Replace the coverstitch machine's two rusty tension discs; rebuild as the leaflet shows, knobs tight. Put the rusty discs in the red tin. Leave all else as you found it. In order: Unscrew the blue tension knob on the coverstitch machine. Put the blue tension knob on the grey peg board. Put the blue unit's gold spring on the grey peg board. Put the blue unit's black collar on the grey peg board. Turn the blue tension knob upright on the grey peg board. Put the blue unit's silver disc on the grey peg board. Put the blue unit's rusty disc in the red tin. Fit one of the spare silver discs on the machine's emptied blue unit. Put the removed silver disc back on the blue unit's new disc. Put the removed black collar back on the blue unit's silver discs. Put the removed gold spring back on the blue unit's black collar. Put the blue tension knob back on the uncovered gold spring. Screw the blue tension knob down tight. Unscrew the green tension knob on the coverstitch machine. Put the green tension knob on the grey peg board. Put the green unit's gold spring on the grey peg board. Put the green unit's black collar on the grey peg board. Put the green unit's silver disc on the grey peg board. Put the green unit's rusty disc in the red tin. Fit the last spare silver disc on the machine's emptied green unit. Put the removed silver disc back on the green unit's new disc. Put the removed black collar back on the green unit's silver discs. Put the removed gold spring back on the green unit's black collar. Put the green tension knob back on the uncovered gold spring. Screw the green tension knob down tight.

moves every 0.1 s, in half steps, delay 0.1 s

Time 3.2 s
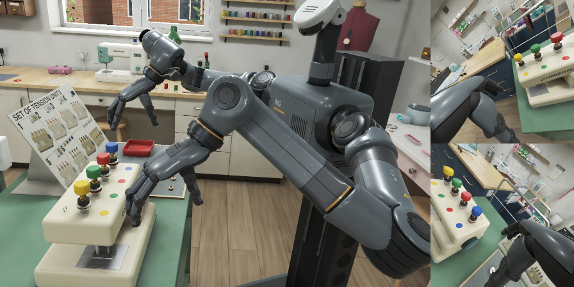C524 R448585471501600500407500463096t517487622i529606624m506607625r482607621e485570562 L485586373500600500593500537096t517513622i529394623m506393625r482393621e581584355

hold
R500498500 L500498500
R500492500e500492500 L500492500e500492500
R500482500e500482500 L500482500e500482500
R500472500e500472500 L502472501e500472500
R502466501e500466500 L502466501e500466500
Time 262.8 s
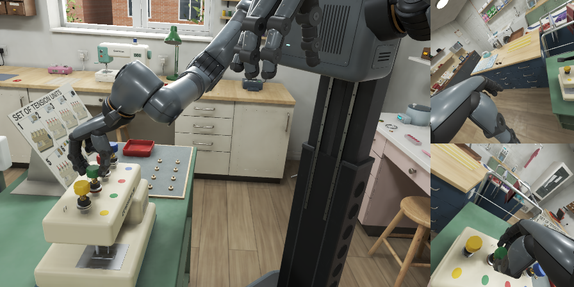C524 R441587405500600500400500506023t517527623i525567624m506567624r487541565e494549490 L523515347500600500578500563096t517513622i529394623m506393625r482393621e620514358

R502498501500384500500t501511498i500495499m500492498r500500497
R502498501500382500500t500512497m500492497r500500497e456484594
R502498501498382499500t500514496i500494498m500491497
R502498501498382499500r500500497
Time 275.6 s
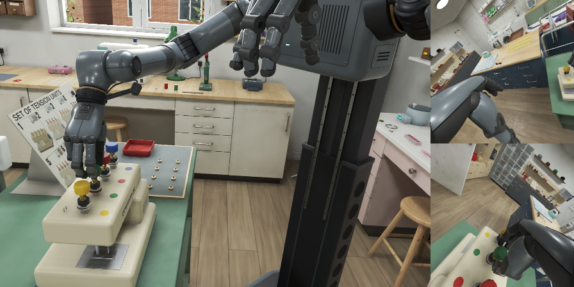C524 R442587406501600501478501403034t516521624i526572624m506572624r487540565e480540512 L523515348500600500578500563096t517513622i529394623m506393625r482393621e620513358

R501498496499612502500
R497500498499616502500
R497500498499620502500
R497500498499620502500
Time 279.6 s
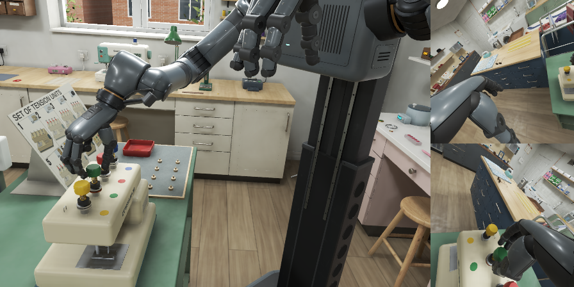C524 R441587405502600500415501448035t517521623i526572624m506573625r487540566e489549504 L523515348500600500577500563096t517513622i529394623m506393625r482393621e620513358

R498498499502620501500
R498500499503618502500t500502501i500498500m500497500e527480395 L501502498
R498500499503604502500t500504501i500496500m500495500
R497498500502586504500t500504500i500496500m500495500
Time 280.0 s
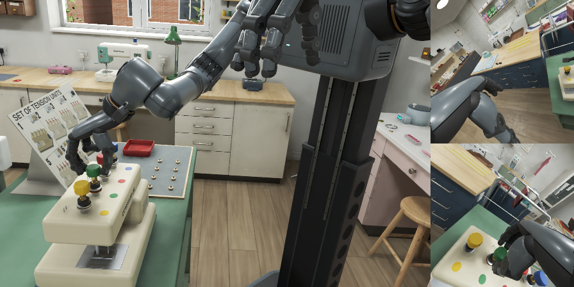C524 R441587405501600499404501529031t517522624i526570624m506570625r487540566e496547483 L523515347500600500577500563096t517513622i529394623m506393625r482393621e620513358

R500498503502550501500t500506500i500496500m500495500
R500498503502520501500t500501500i500496500m500495500 L499498504
R499498504i500496500m500494500
Ri500496500m500500499
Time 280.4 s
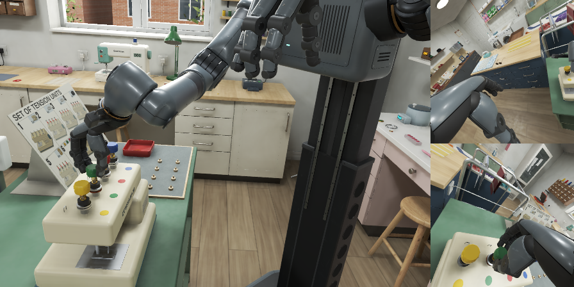C524 R441587405500600500413500550025t517524624i525566625m506566625r487540566e498544476 L523515347500600500577500563096t517513622i529394623m506393625r482393621e620513358

R499498502500492500500t500504499i500499500m500498499
R500498497500462500500t500511497i500498499m500496498r500501499
R500500497500428500500t501517496i500495498m500493498r500500497e474526572
R500498500499402502500t501514497i500496499
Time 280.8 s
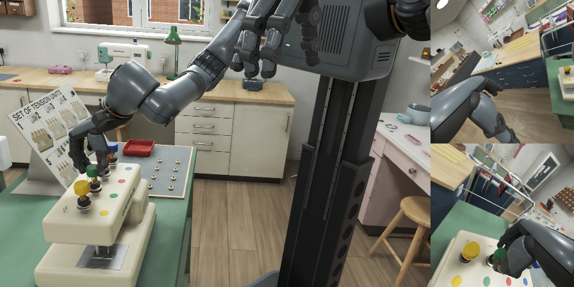C524 R441587405500600500403500525023t517525623i525564624m506565625r487540565e495547484 L523515347500600500577500563096t517513622i529394623m506393625r482393621e620513358

R501498498497388500500t501514497i500496499r500500497 L499498502
R503498500498382499500t501516496i500495499m500492497r500500497e462502603
R503498500500380500500r500500497
R503498500500380500500r500500497
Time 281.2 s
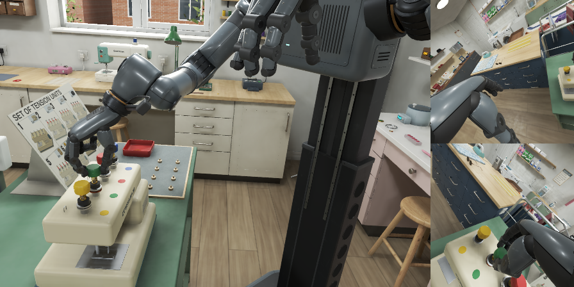C524 R442587405500600501417501444022t518526624i525564624m506565625r487540561e488548505 L523515348500600500578500563096t517513622i529394623m506393625r482393621e620513358

R503498502498382499500t500516496r500500497
R503498502498388499500
R500498503498394499500i500494498m500491497r500501498
R500498503498398499500
